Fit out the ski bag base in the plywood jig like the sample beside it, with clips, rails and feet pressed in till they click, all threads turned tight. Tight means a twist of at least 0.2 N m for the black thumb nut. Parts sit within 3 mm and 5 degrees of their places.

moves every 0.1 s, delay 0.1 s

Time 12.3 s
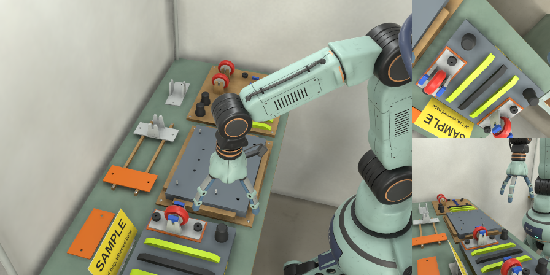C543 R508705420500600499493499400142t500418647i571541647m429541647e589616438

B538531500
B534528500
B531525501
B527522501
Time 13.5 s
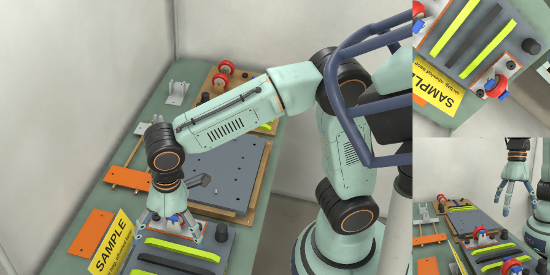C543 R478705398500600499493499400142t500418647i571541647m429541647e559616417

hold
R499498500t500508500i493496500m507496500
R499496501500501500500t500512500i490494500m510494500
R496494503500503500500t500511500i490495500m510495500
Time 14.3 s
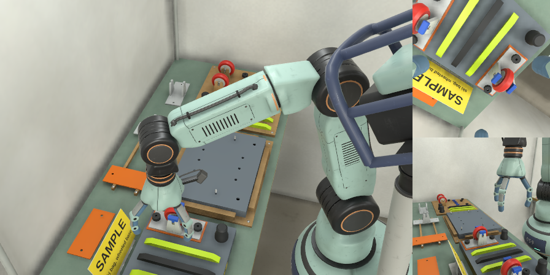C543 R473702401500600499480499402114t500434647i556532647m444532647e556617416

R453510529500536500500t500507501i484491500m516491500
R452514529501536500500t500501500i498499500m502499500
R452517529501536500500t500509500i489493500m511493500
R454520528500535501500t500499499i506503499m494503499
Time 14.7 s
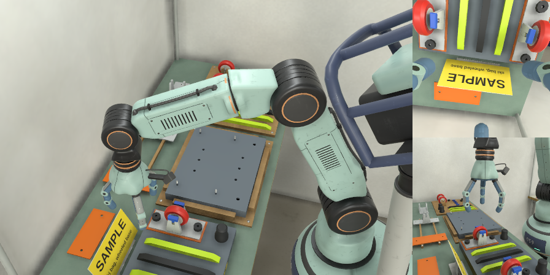C543 R453705413501600499434500425097t500439647i547527647m453527647e538625417

R454523529500536501500
R456525527501534501500
R456528526501533501500
R458533525500532501500
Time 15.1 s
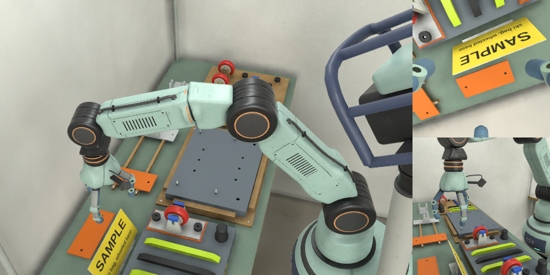C543 R433715425501600499405501469104t500439646i552530646m448530646e518640422

R459538525500531501500
R463543522501527501500
R470546517501522501500
R481543511500514501500
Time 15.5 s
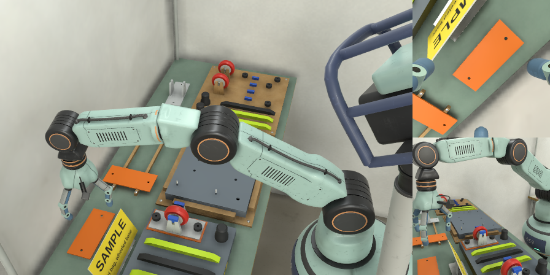C543 R416731436501600499401501515106t500438646i553530646m447530646e501663427

R490536506500507501500
R497529501
R499527499
R500525499
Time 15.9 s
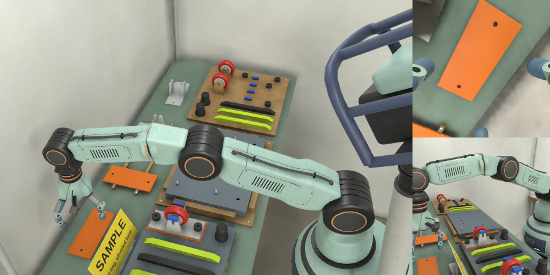C543 R411747439501600499404501529106t500438646i553530646m447530646e496676429

R500525500
R500520500
R500513500
hold
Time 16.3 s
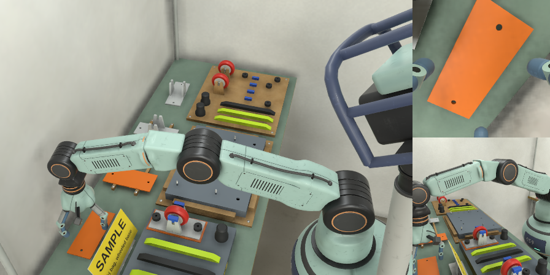C543 R410758439500600499404501528106t500438646i553530646m447530646e495679429

R500501500
R500500500
hold
R500501500
R499505499500501500500
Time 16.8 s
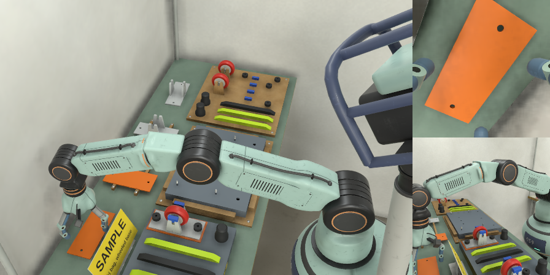C543 R410759439500600499404500528106t500438646i553530646m447530646e495680429

R498511498
R498515499
R500515500
R500511500
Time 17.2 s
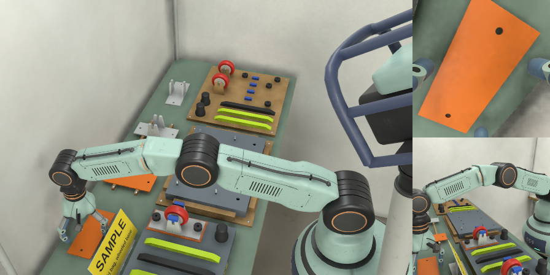C543 R410764439500600499404501529106t500438646i553530646m447530646e494683429

R500506500
R500503500
hold
hold
Rt500509500i495497500m505497500
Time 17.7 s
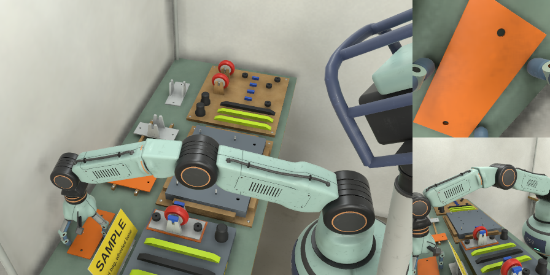C543 R410766439500600499404500529106t500438646i553530646m447530646e494684429

hold
Rt500506500i495497500m505497500
Rt500496500i495497500m505497500
R500501500i495497500m505497500
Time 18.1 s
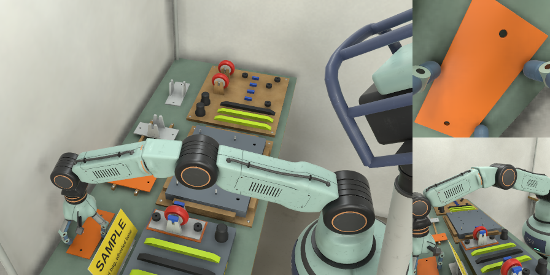C543 R410766439500600499404500529096t500445646i549528646m451528646e494684429

R500502500i495497500m505497500
R500503500i495497500m505497500
hold
Ri495497500m505497500
Rm505497501
Ri495497501m505497501
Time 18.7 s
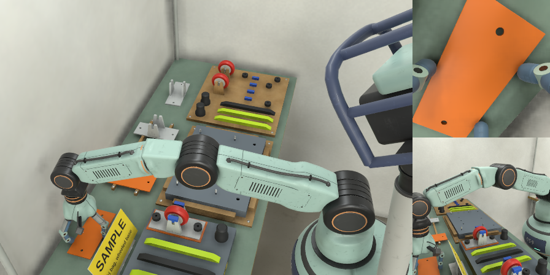C543 R410766439500600499404500529091t500440646i543525646m456525646e494684429

R501504500
R501504499i496498500m500500501
hold
R501503500i496497500
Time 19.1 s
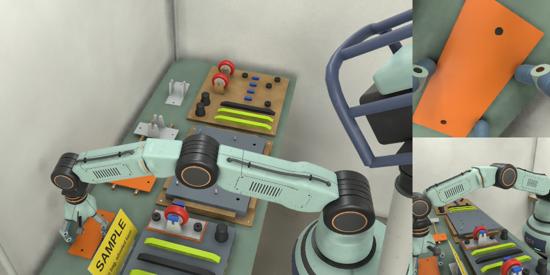C543 R410766439499600499404500529088t500440646i540524646m457525647e494683429

Ri496497500
R500503500i496497500m500499500
Ri496497500
Rt500507501i497498500m503498500
R501504500t500511500i493496499m508495499
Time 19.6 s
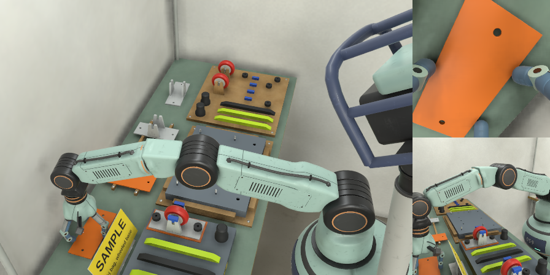C543 R410766439500600499404500529087t500440646i538522646m457525647e494684429

hold
hold
Rt500509500i492493499m507495499
Rt500510500i492493498m507495499
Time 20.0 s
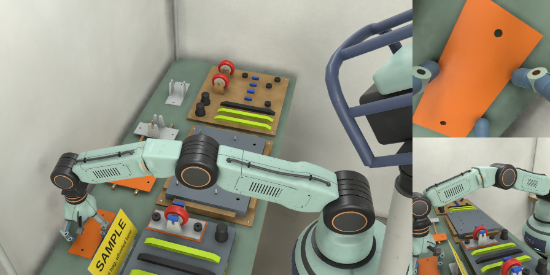C543 R410766439500600499404500529079t500444646i536523646m462523646e494684429

hold
hold
hold
R500500500
R500493500
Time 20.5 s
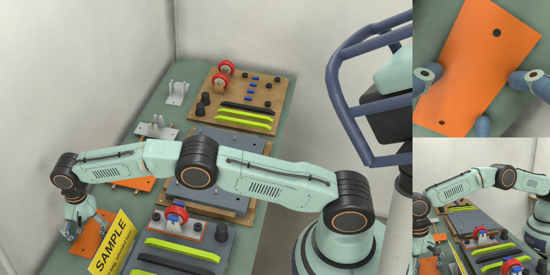C543 R410766439501600499404501529072t500448646i532522645m465522646e494684429

R499483500
R499475500
R501467501500501500500
R503459502500502500500
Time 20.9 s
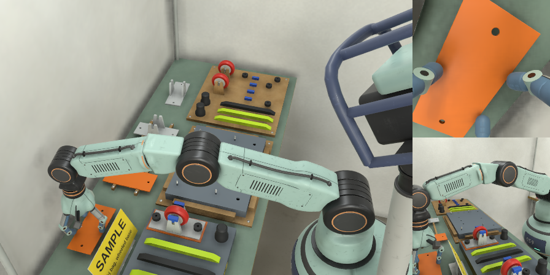C543 R410758439500600499404500529070t500447646i530521645m466521646e494681429

R510454505500505500500
R519451509500510500500
R529454514500516500500
R539462518500521500500
